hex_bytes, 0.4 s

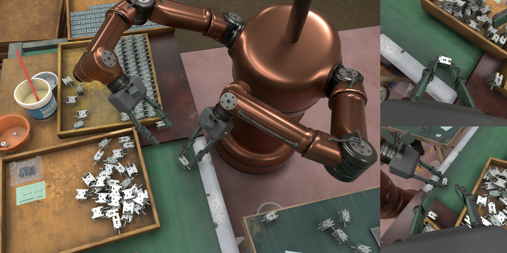R -59 823 494, 59 73 -35, -50 0 -86, 66. L 39 925 456, -50 77 -40, -63 0 78, 35. Camera 944, 4 85 53, 100 -4 0

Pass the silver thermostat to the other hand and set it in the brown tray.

80080080080080080085B89781576C607809A70FFF
